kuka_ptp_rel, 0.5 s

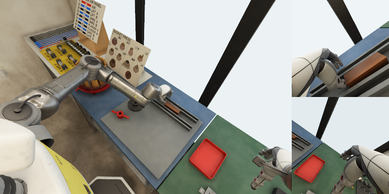R joints 69 95 -53 112 -96 67 -141, 558 -361 305, 0 0 -100, 100 0 0, 104, tips 9 -10 133, 25 112 135, 7 113 135, -11 113 131. L joints 67 46 -89 98 20 -60 96, 748 143 47, 21 1 -98, -98 -3 -21, 44, tips 14 -20 134, 25 -81 135, 6 -81 135, -11 -43 71. Torso joints 748. Base. Camera 211 -175 782, 47 44 -77, 71 -70 3

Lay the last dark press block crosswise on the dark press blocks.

R: PTP_REL {A1 0.07, A2 0.01, A3 0.03, A4 -0.01, A5 0.06, A6 0.08, A7 -0.02}
L: PTP_REL {A1 2.85, A2 -9.67, A3 -0.44, A4 -4.89, A5 1.90, A6 -4.66, A7 1.42}
L: GRIP(44.1)
